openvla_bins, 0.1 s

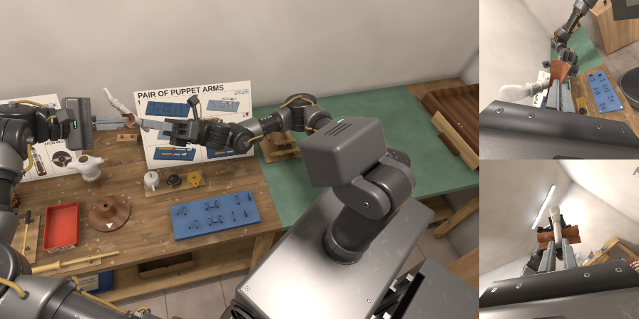R -231 -88 799, -78 -9 -62, -60 -14 79, 14. L -273 -87 762, 79 -10 60, 0 99 16, 2. Base. Camera 1047, 5 -60 -80

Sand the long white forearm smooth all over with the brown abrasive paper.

128 128 128 128 128 128 0 133 129 122 128 128 128 12 128 128 128
